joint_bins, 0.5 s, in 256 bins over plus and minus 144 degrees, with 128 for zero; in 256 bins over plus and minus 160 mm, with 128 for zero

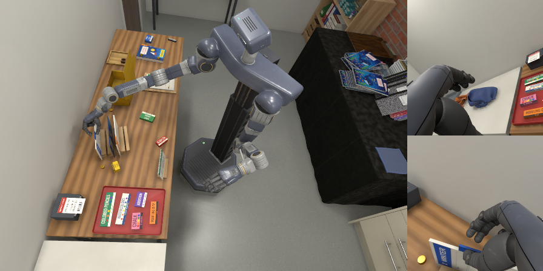R joints 38 58 -50 45 52 -44 26, 728 -343 187, 26 41 -87, 89 -44 5, 18, tips 15 31 124, 24 64 126, 6 64 126, -10 41 66, -21 39 60. L joints 29 9 17 127 54 -85 -39, 439 298 330, 56 -14 -82, -79 20 -57, 96, tips 15 12 123, 21 -106 124, 4 -106 125, -13 -107 122, -28 -104 102. Torso joints 666. Base. Camera 814 451 1322, -43 -32 -85, -76 64 14

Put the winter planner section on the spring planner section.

127 127 129 125 129 131 125 48 128 128 128 128 128 128 128 128 128 128 128 128 128 128 128 128 128 128 128 128 128 128 255 128 128 128 128 128 128 128 128 128 128 128 128 128 128 128 128 128 128 128
